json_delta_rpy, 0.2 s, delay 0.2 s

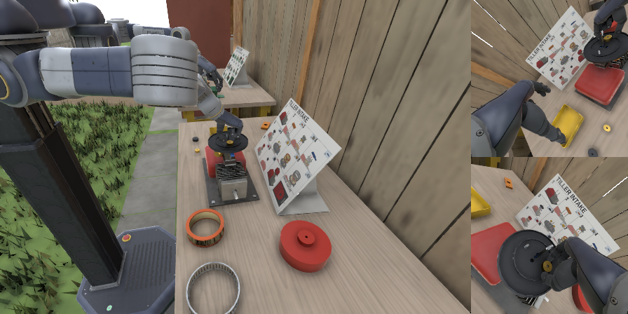R 503 -25 220, -1 1 -100, 96 28 -1, 14, tips 14 28 124, 15 69 125, 7 45 64, -10 41 56, -22 42 51. L 464 310 322, 0 0 -100, -91 42 0, 94, tips 15 7 124, 24 -102 125, 6 -101 125, -10 -40 66, -21 -39 59. Base. Camera 380 -688 606, 18 81 -56, 98 -21 1

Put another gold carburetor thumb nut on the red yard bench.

{"right": {"position": {"x": 0.2, "y": 0.7, "z": -0.5}, "rotation": {"roll": 0.2, "pitch": -0.5, "yaw": -25.6}, "grip": 0.13, "thumb": {"thumb_x": 1.0, "thumb_y": 2.6, "thumb_z": 1.0}, "index": {"index_x": 0.0, "index_y": -2.1, "index_z": 0.0}, "middle": {"middle_x": 0.0, "middle_y": -0.4, "middle_z": 7.8}, "ring": {"ring_x": 0.0, "ring_y": -0.4, "ring_z": 7.5}, "little": {"little_x": 0.3, "little_y": -0.7, "little_z": 6.5}}, "left": {"position": {"x": 0.1, "y": 0.9, "z": -0.3}, "grip": 0.97}}
